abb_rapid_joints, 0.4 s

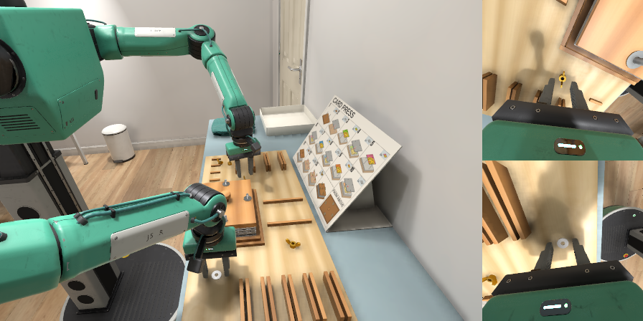R joints 58 60 -90 104 67 -68 -41, 495 -345 829, 0 0 -100, -100 0 0, 40. L joints 87 11 -122 82 -89 57 -4, 589 25 858, 0 1 -100, -97 -25 0, 32. Torso joints 740. Base. Camera 575 -731 1360, 0 86 -51, 100 -5 -7
T_ROB_R: MoveAbsJ [58.0,60.2,-89.6,104.4,66.6,-68.0,-41.4], vmax, fine, tool0;
T_ROB_R: g_MoveTo 40.0;
T_ROB_L: MoveAbsJ [87.1,11.5,-122.2,82.2,-88.8,57.3,-4.2], vmax, fine, tool0;
T_ROB_L: g_MoveTo 32.4;
Set_torso [739.6];
Set_base [0.0,0.0,0.0];

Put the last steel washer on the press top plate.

T_ROB_R: MoveAbsJ [57.5,59.9,-89.7,103.8,66.1,-67.5,-41.4], vmax, fine, tool0;
